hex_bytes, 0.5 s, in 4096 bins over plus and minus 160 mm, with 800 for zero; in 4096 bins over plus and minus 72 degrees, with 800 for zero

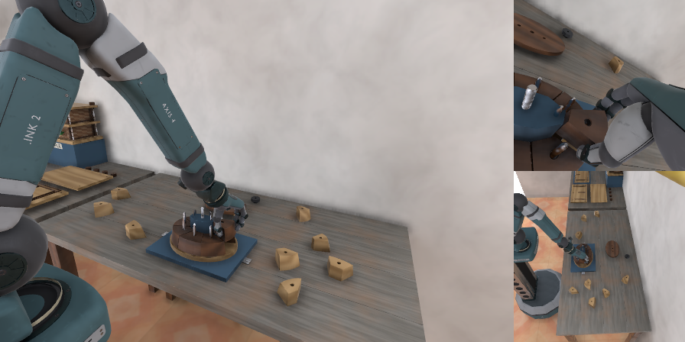R -68 419 669, -7 100 7, 73 0 68, 41, tips 16 17 124, 24 75 125, 7 73 125. Base. Camera 514, 1 34 94, 100 -3 0

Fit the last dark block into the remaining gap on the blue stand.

7FA7F98147F282482FB9E800800800800800800800800800800800800
